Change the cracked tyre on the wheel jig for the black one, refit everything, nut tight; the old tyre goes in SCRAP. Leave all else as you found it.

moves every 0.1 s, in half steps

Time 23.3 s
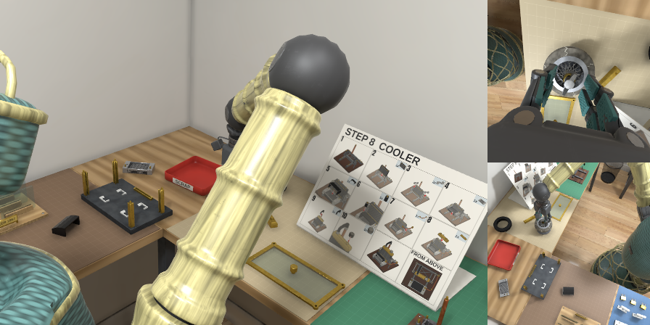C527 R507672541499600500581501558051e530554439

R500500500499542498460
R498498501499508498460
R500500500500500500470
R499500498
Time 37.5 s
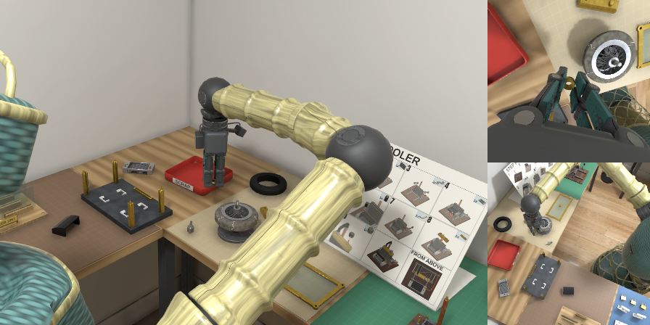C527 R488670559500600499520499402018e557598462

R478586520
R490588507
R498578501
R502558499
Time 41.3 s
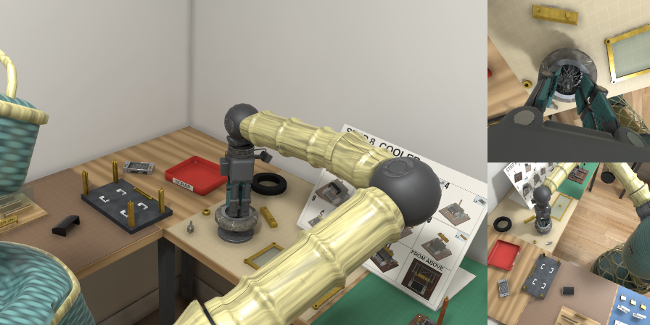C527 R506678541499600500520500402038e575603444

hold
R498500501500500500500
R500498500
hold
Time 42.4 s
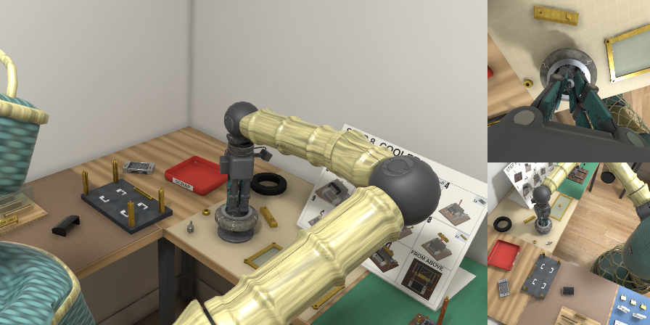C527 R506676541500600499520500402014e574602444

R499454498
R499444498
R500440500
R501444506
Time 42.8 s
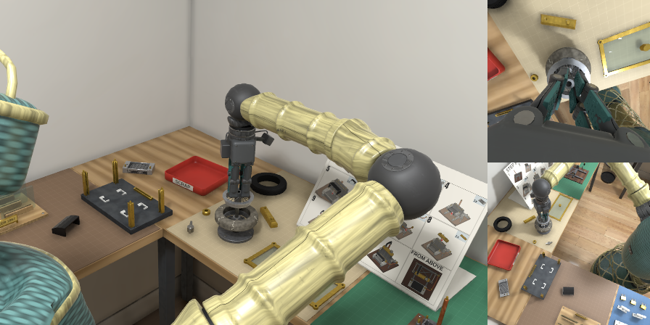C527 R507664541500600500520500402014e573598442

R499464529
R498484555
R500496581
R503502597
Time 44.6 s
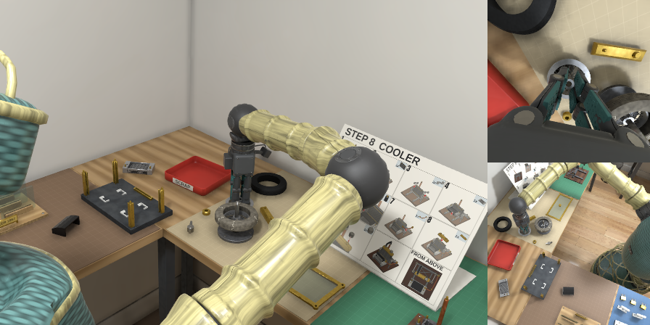C527 R508690572500600499520499402014e560610467

R500504500500500500521
hold
hold
hold
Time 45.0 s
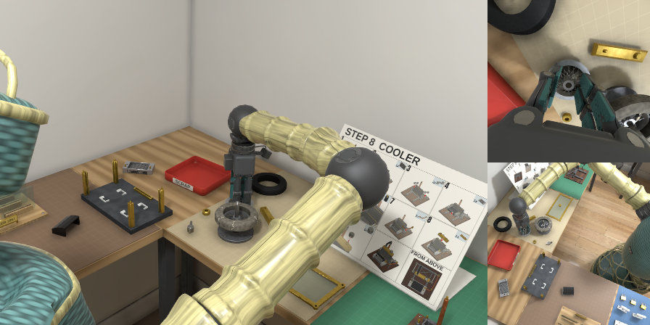C527 R508691572500600499520499402035e560611467

R497490499
R497480499
R498462501
R498438501
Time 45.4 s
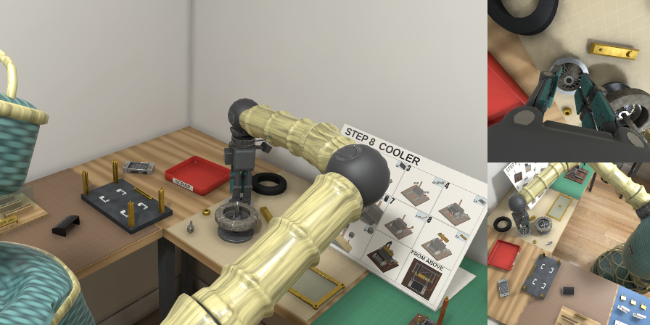C527 R508685572500600499520499402035e560609466

R499422494
R499414483
R501424462
R501446441
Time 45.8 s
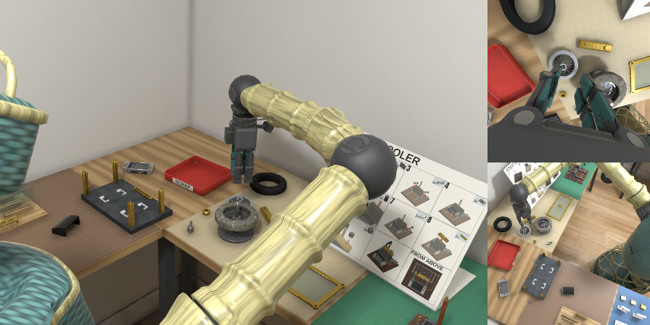C527 R508668566500600500520500402035e561601461

R501468421500500500503
R501486408
R504496403
R503500401
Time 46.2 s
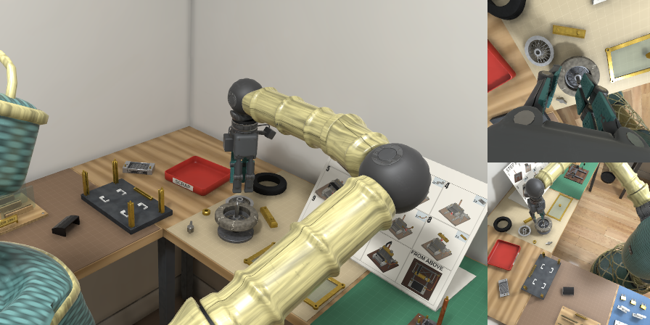C527 R508665546500600501520501402038e570598446

R502502410
R501504426
R501516447
R501534471
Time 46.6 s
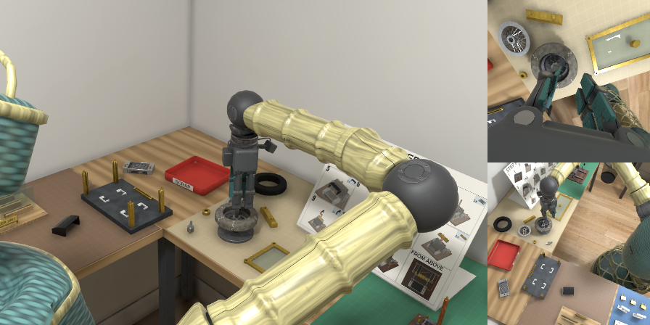C527 R508667532500600500520500402038e578599435

R500546489e511524504
R499550498
R500546500
R500538500
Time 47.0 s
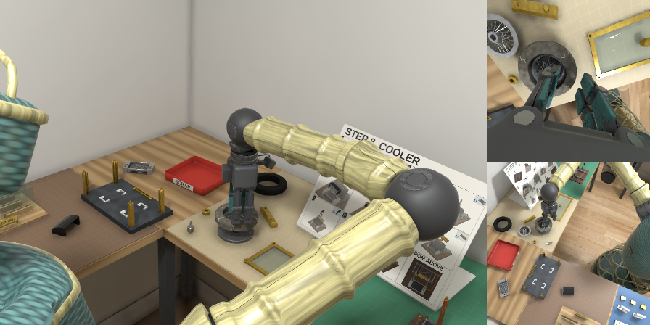C527 R508677531500600500520500402038e580603436

R498530501
R498524501
R497516499
hold
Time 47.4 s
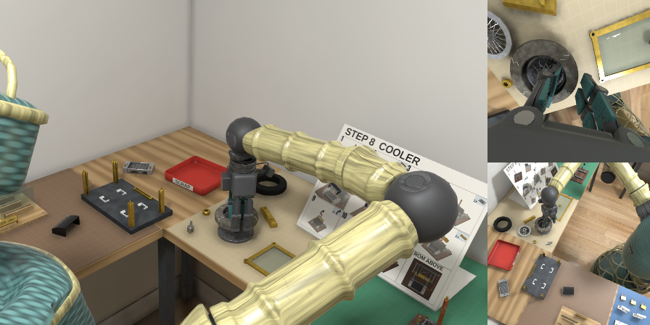C527 R508682531500600499520500402038e580605437

hold
R498498501500500500462
hold
R500500500
hold
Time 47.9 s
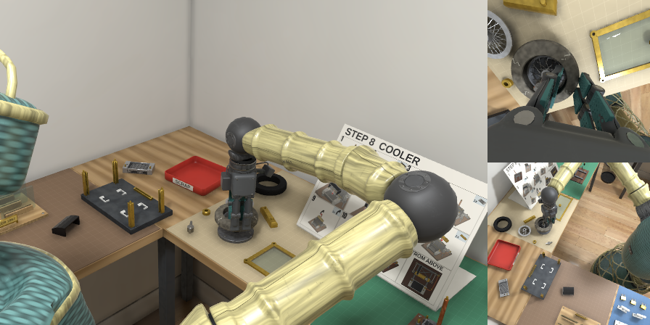C527 R508682531500600500520500402030e580605437

hold
hold
R502488499
R502472499
R499450498
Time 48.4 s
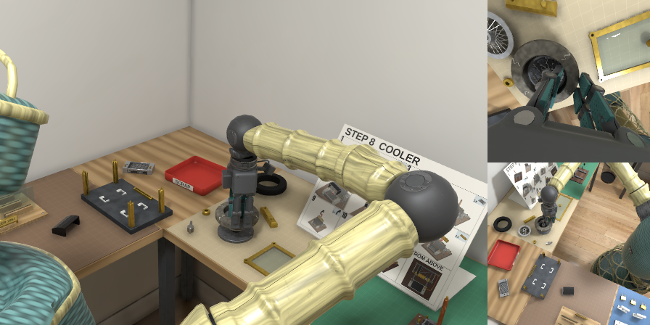C527 R508680531500600499520499402030e580604436

R497436499
R495430504
R494436511
R485452531
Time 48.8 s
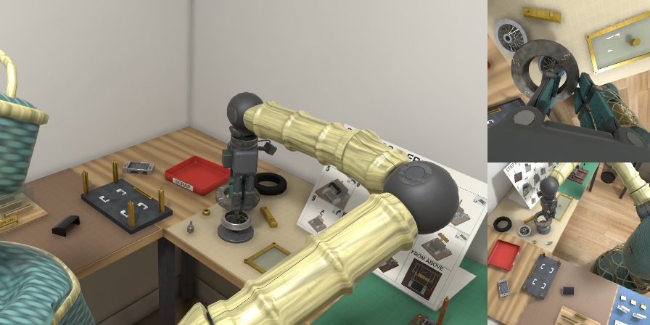C527 R508667532500600499520500402030e578599435

R475472552
R465490576
R461498587
R459498592
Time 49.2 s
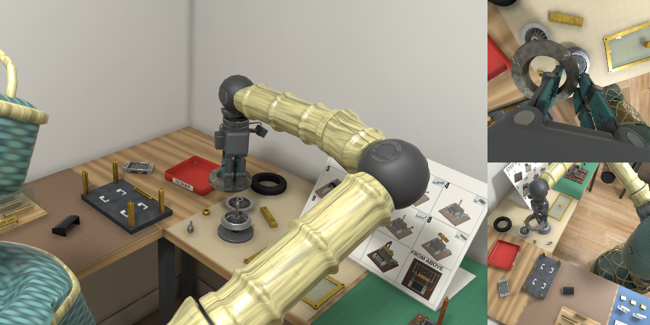C527 R501662547500600498520498402030e568596448

R458498594
R456500595
R454500596
R454500596
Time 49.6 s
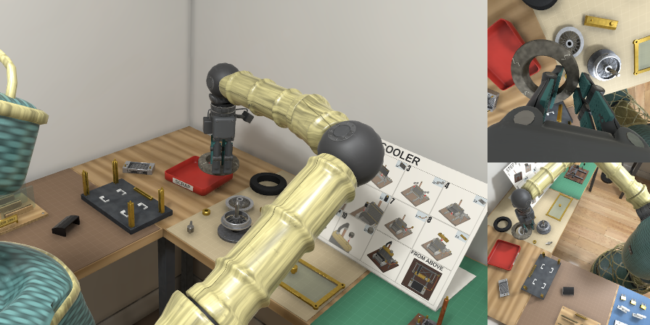C527 R492662568500600498520498402030e552597465

R456500595
R458502594
R459504592
R462520584
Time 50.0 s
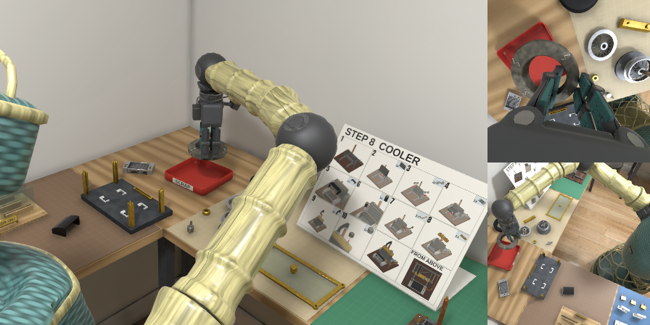C527 R483663589500600498520499402030e534601481

R468540573
R480560550
R489568529
R497554512
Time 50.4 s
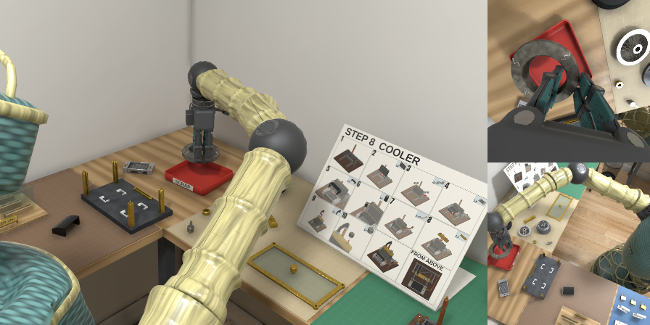C527 R478674601500600499520499402030e524610491

R499536503
R499514498
hold
R502498499
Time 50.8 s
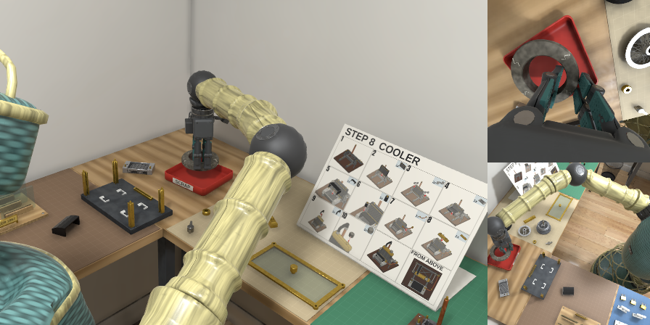C527 R478679601500600500520500402030e525612491

hold
R502500499
R500508500
R497518503
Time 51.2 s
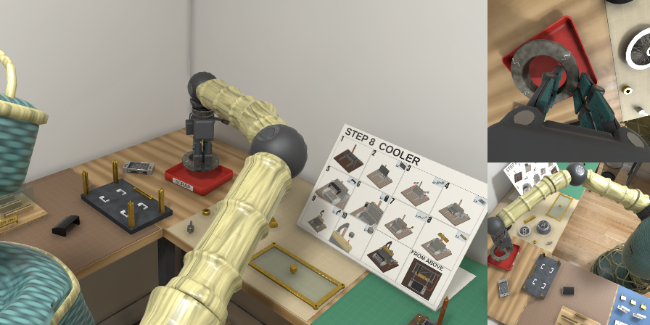C527 R478681601500600500520500402030e525613491

R497532503
R496540502
R498534501
R500524500
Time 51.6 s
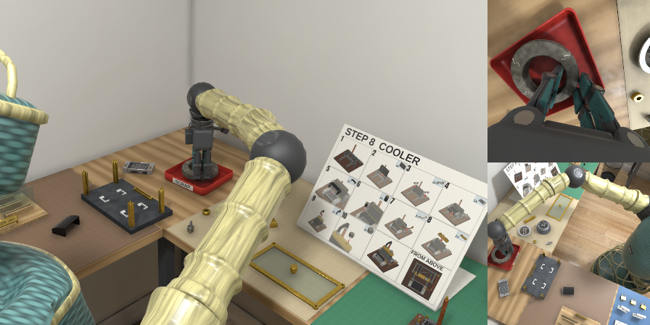C527 R478689602500600499520499402030e525616493

R499518498
R497516499
hold
hold
hold
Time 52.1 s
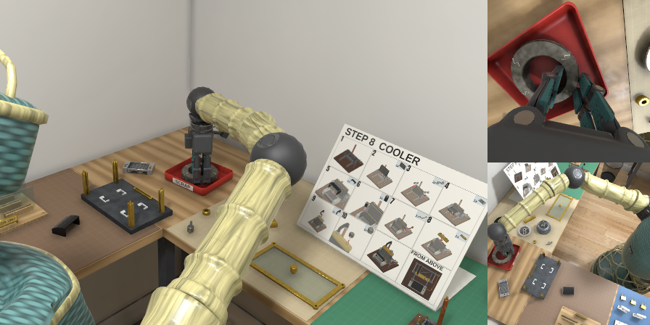C527 R477692602500600500520500402030e525618493

R500500500500500500510
R500500500500500500507
hold
hold
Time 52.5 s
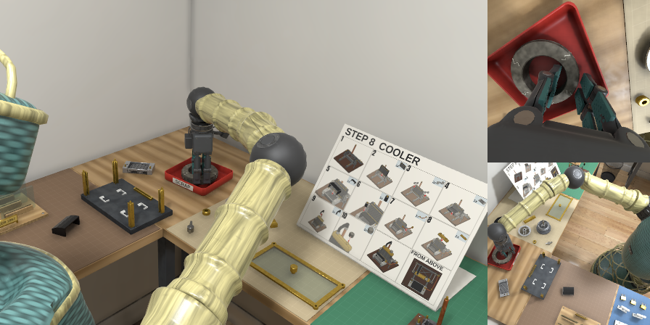C527 R477692602500600499520499402037e525618493

R499496498
R499486498
R500470500
R502446499
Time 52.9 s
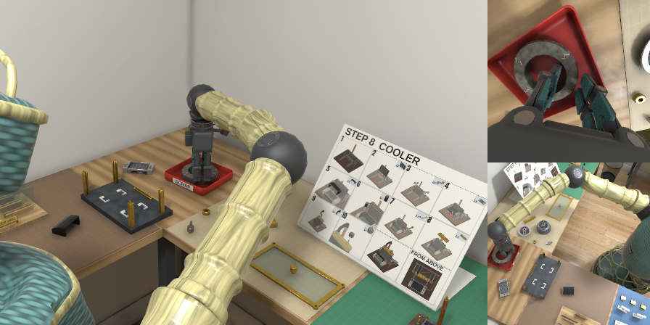C527 R477690601500600500520500402037e525616492

R508432499
R528440494
R553462492500500500505
R580484487
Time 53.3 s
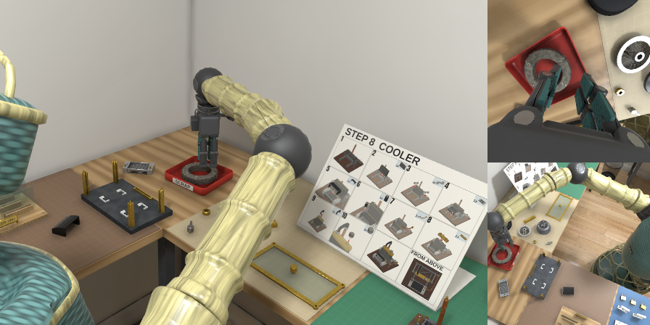C527 R484676600500600500520500402040e528612489

R596494485498500501505
R604498483
R606500483500500500504
R606500483
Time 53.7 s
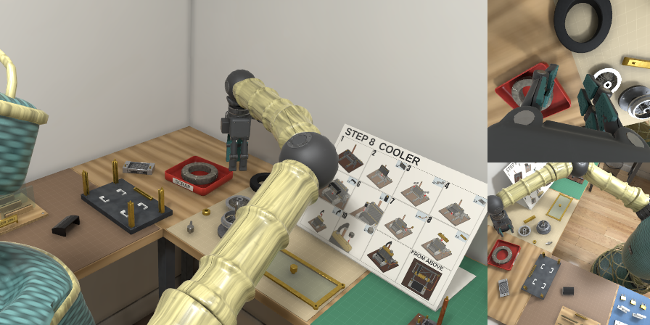C527 R506676597499600499520499402049e541612482

R603500482
R599506483e544504470
R587514484e535504476
R557520491
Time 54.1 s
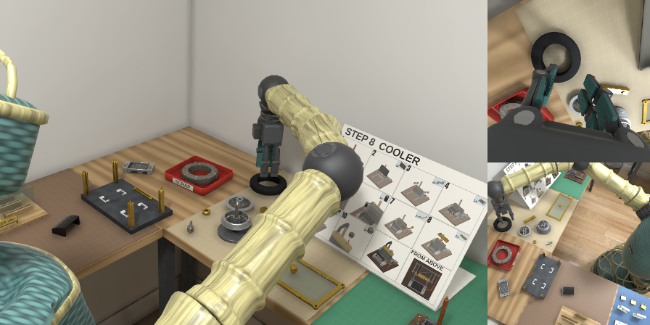C527 R528677593499600499520500402049e551614476

R526522495499500498503
R506514499
hold
hold
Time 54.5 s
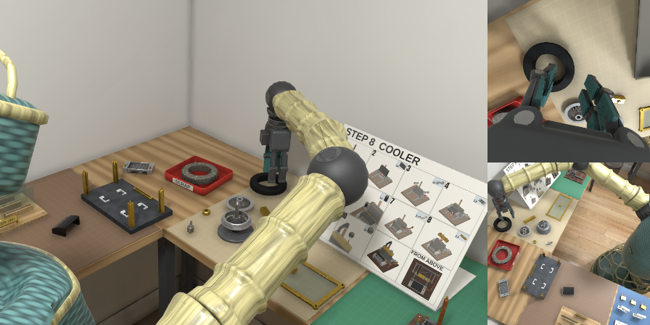C527 R532681593500600499520499402052e553615475

hold
hold
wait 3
R496498500
hold
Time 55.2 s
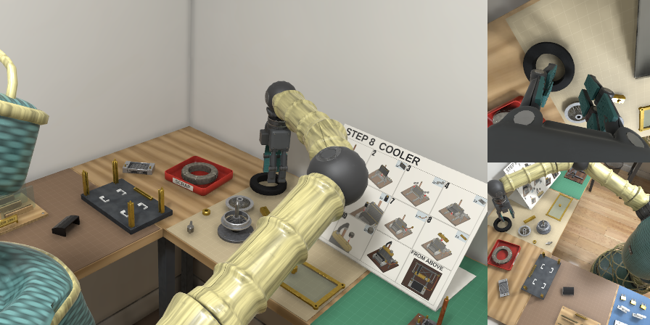C527 R531680593500600499520499402052e553615475

hold
hold
R498512501500500500494
R496526502500500500490
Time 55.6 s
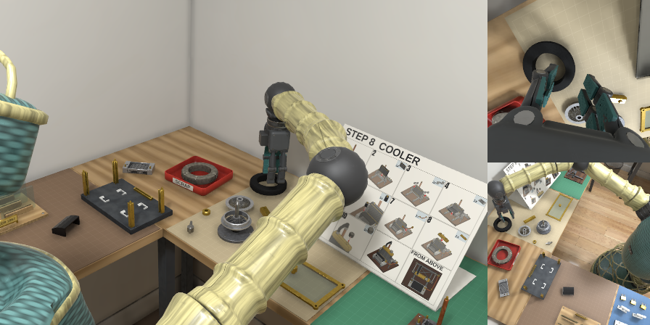C527 R531682593500600499520499402043e553615475

R494538501
R494542501
R497538499
R502528499
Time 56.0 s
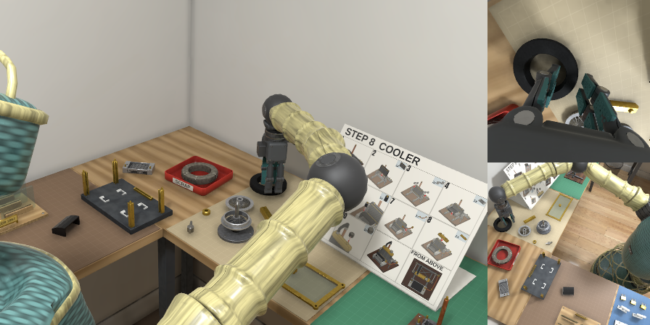C527 R530691593500600499520499402042e553619476

R500514500
hold
hold
R497498499500500500460
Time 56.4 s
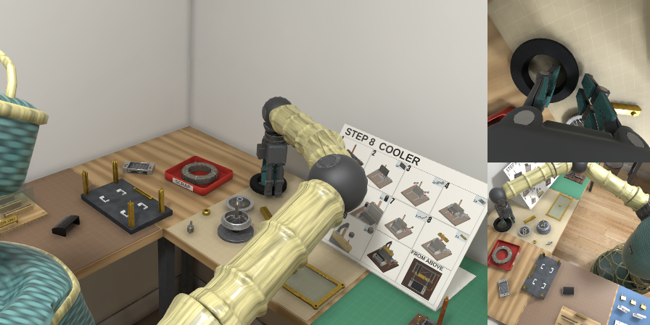C527 R530692593500600499520499402042e553620476

R499498498500500500460
R500498500500500500460
hold
hold
hold
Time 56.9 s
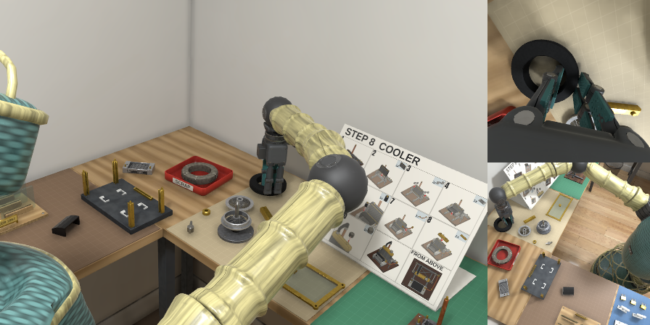C527 R530692593500600499520499402029e554620476

R498486501
R498468501
R497436499
R498412496
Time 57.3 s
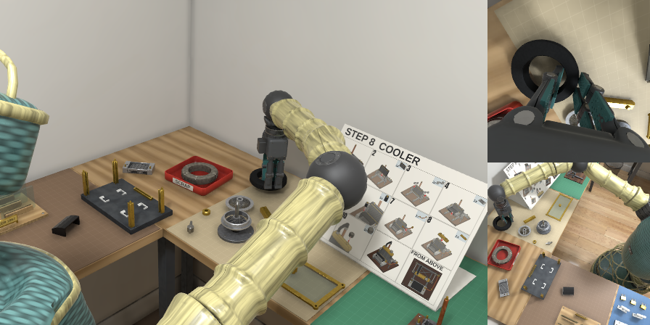C527 R530685593500600499520499402029e553617476

R495400485
R489404470
R480424443
R470448421
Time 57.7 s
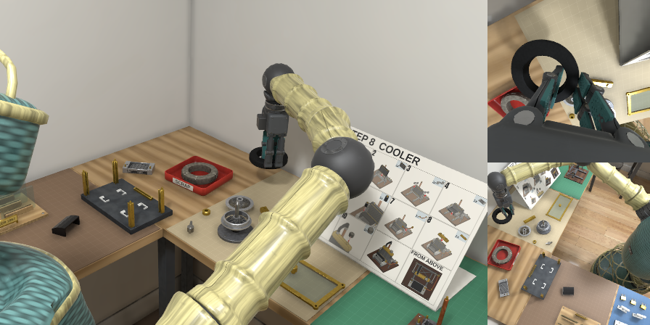C527 R528666586500600499520499402029e555607469

R467472408
R465488400
R464498396
R464500396
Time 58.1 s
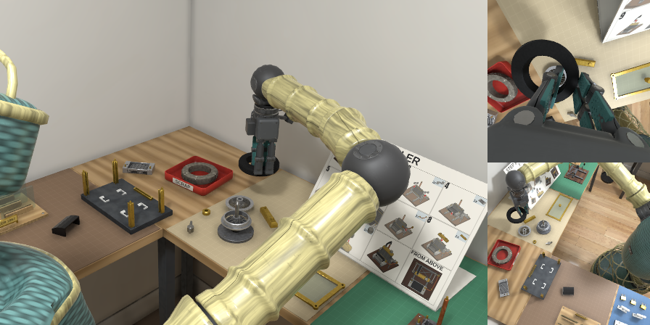C527 R520662565500600500520500402029e566601454

R462500397
R464498396
R465498400
R467502408
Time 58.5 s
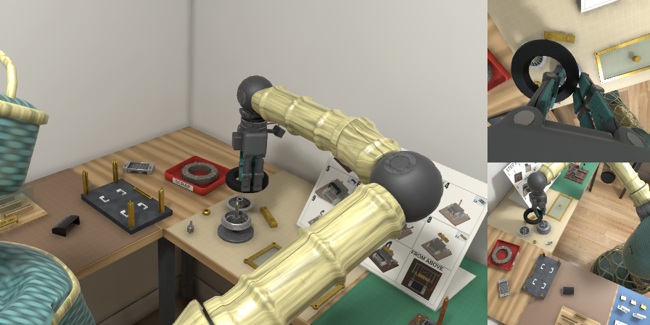C527 R512661542500600500520500402029e575599440

R474514430500500500500
R483528455
R490546478
R497554493
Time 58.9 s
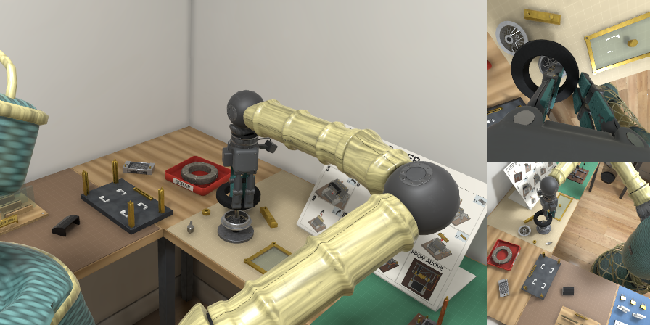C527 R508667531500600500520500402029e579600435

R500548500
R498532501
R497516499
R497504499
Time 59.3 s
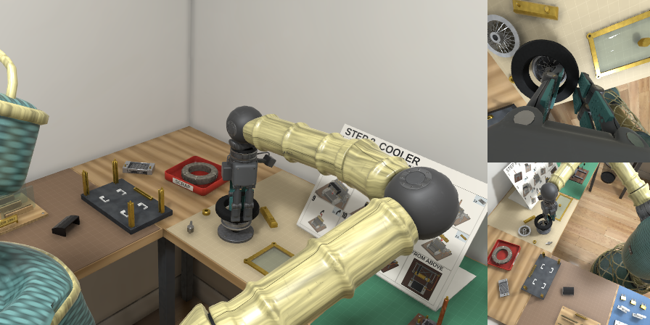C527 R508675531500600499520499402029e579603436

hold
hold
R499508503
R499518503
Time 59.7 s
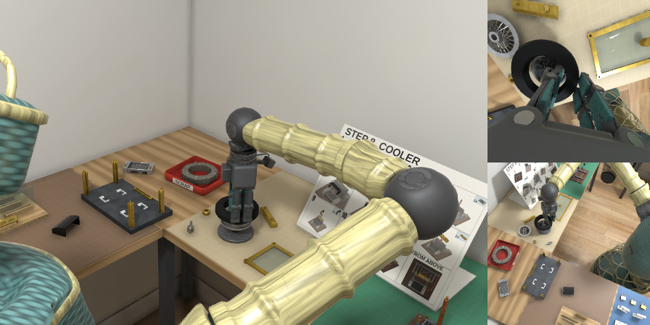C527 R508677531500600499520499402029e579603436

R500522500
R499520498
R499518498
R500516500
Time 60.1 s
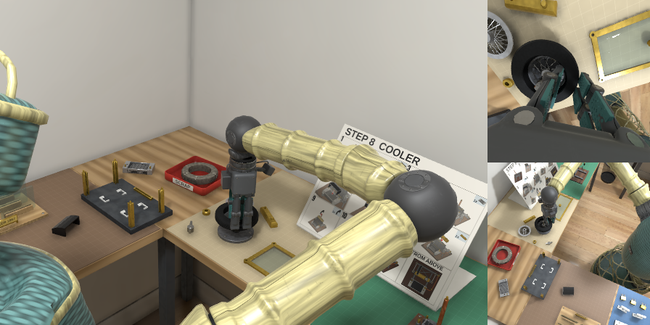C527 R508682531500600499520499402029e580605437

hold
hold
R498504501498500501510
hold
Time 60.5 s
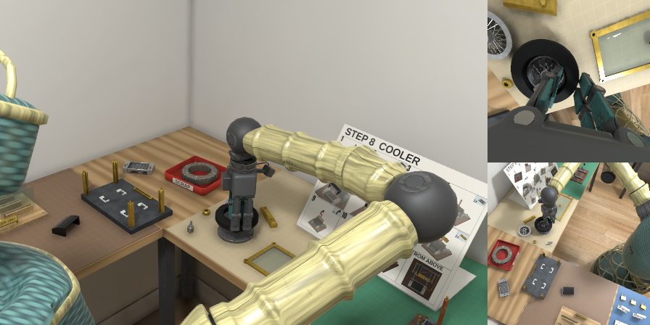C527 R508683531499600499520499402038e580605437

hold
hold
R499496498
R500486500
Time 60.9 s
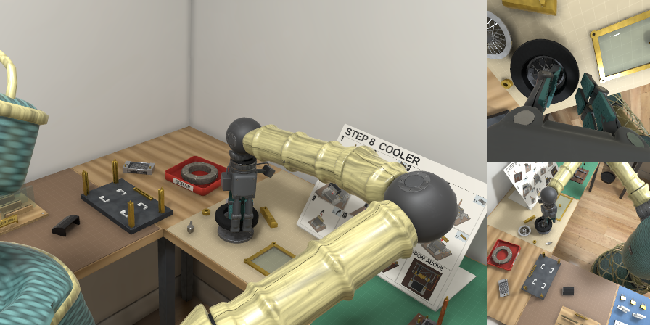C527 R508682531499600499520499402039e580605437

R500474500
R497456499
R498442501
R499438503
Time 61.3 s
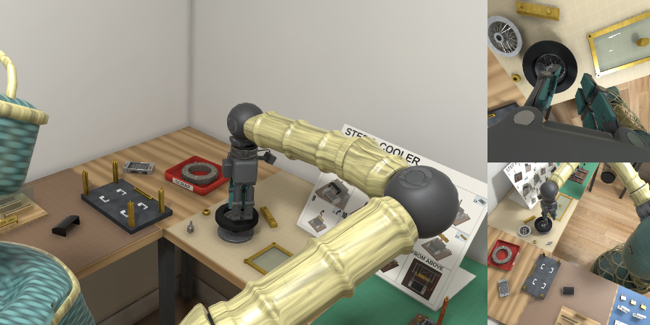C527 R508672531499600499520499402039e579602436

R500444509500500500503
R499462529
R496482552499500498504
R498496575
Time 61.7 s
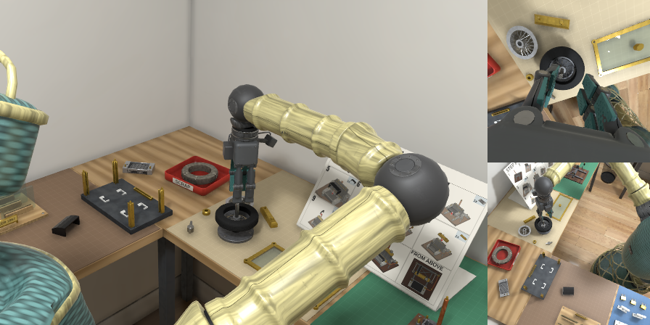C527 R508665540500600499520499402045e575599439

R498500590500500500503
R496502597
R497504599502500499503
R496518591
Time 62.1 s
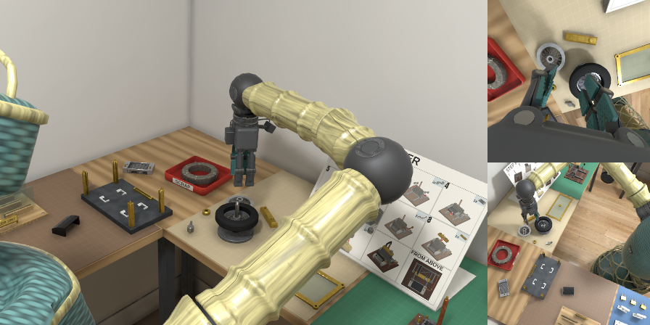C527 R508666561500600498520498402051e565599454

R495536579
R497554558
R498564536
R500552515
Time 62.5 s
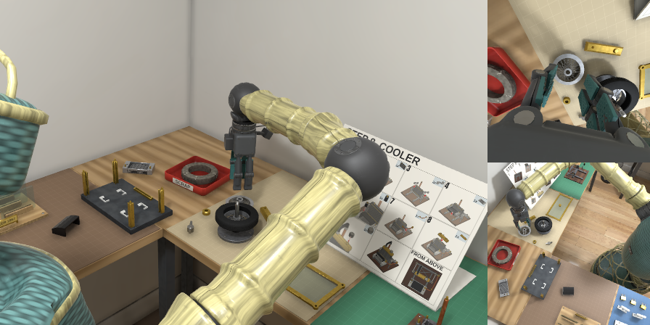C527 R507677572500600498520499402051e559605465

R500534504
R499516498
hold
hold
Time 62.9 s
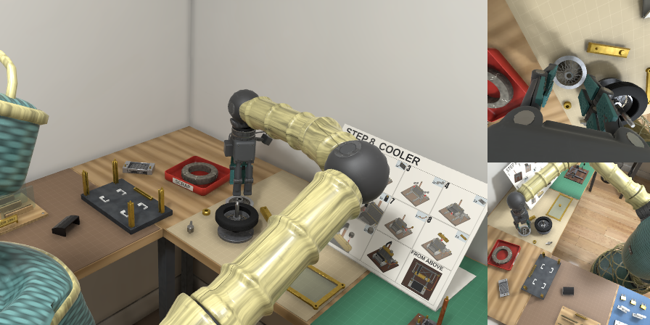C527 R507681572500600499520499402051e559607465

hold
R502510499500500500492
R502522499500500500486
R500532500
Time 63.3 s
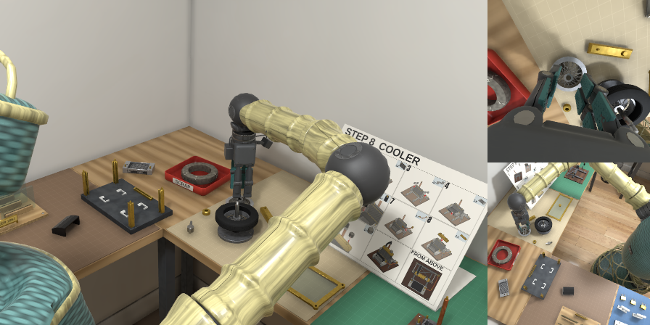C527 R508684572500600499520499402037e559608465

R500534500
R500530500
R499522498
R497512499
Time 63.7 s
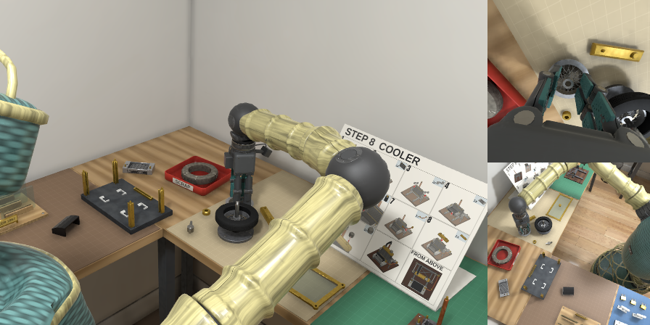C527 R508690572500600499520499402037e560610466

hold
hold
R498498501500500500463
hold
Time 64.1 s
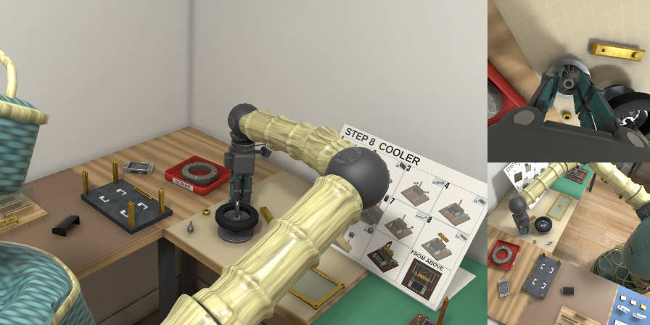C527 R508690572500600499520499402021e560610467

hold
hold
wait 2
R500488500
R500470500
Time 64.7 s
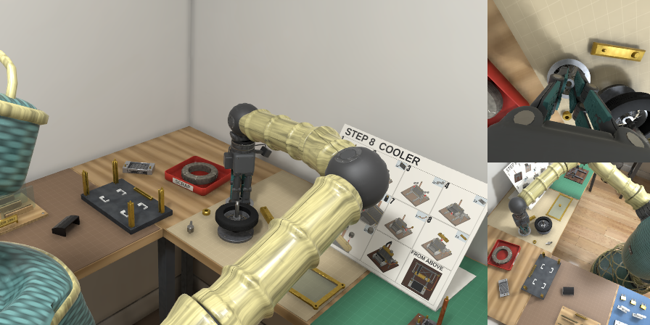C527 R508689572500600499520499402014e560610466

R497444499
R497422499
R498406496
R499402487
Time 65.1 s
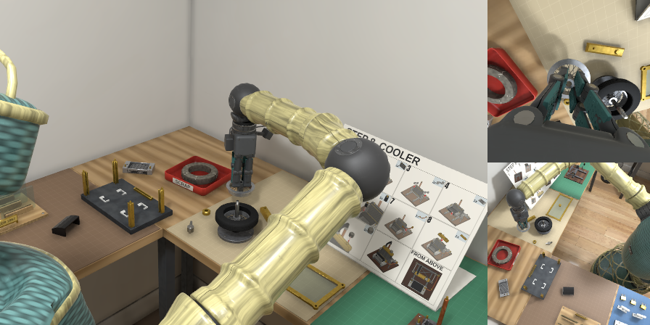C527 R507674572500600499520499402014e559604464

R499414468
R499432448
R496456425
R495478408
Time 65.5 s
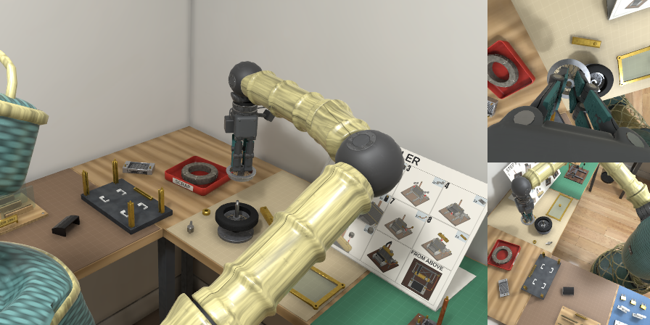C527 R507659561500600500520500402014e563597455

R496494406
R497502417
R496512441
R498522466
